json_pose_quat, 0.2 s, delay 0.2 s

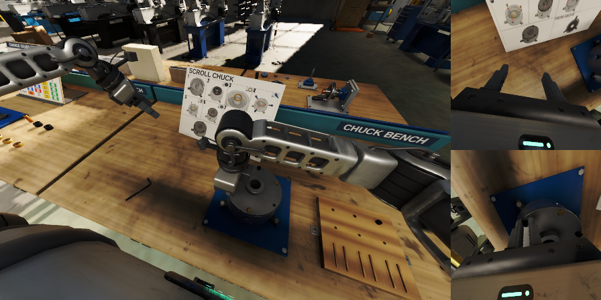R 317 77 110, 0 0 -100, 100 -4 0, 12. L 468 415 209, 40 -30 -86, -61 -80 0, 70. Base. Head 19 47. Camera 116 25 492, 65 22 -73, 32 -95 0
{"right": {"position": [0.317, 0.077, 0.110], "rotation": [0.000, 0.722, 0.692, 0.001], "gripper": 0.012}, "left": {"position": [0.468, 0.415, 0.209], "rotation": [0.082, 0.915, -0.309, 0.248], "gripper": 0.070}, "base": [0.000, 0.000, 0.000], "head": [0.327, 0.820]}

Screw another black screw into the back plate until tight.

{"right": {"position": [0.318, 0.077, 0.110], "rotation": [0.000, 0.951, 0.310, 0.000], "gripper": 0.000}, "left": {"position": [0.468, 0.415, 0.208]}, "head": [0.326, 0.818]}
